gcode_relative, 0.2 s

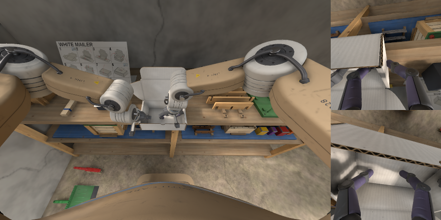R 448 -26 19, 32 7 -94, -19 98 1, 61, tips 0 -38 146, 0 40 147. L 431 127 36, 50 -4 -86, 7 100 0, 15, tips 0 7 145, 0 -25 146. Base. Head 0 52. Camera 97 0 532, 61 0 -79, 0 -100 0

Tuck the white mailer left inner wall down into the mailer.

T1 G91 G1 X0.1 Y0.3 Z-0.1 A0.0 B0.0 C0.0 S66.0
T1 M100 (index) 0.0 -1.2 0.0
T2 G91 G1 X0.0 Y0.4 Z-0.1 A0.0 B0.0 C0.0 S0.3
T2 M100 (thumb) 0.0 -4.3 -4.7
T2 M100 (index) 0.0 6.5 -5.2
